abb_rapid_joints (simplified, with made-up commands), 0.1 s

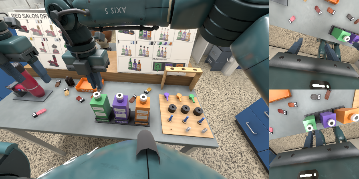R joints 116 -15 -97 73 -62 86 -96, 359 163 217, 0 -2 -100, 1 -100 2, 11. L joints 123 79 -95 120 -70 110 -133, 331 352 256, 1 0 -100, 6 -100 0, 76. Torso joints 344. Base. Head 5 46. Camera 109 8 465, 69 6 -72, 9 -100 0
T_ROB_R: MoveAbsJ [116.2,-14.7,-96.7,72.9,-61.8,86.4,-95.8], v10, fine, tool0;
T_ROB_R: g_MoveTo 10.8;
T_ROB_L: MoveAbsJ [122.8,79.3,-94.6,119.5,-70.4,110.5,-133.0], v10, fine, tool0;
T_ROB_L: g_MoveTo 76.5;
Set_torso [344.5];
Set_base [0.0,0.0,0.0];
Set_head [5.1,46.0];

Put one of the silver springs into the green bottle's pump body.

T_ROB_R: MoveAbsJ [115.1,-17.9,-97.2,68.8,-62.7,85.9,-96.7], v200, fine, tool0;
T_ROB_R: g_MoveTo 0.0;
T_ROB_L: MoveAbsJ [122.8,79.3,-94.6,119.5,-70.4,110.4,-133.0], v10, fine, tool0;
Set_base [-0.2,-0.2,0.0];
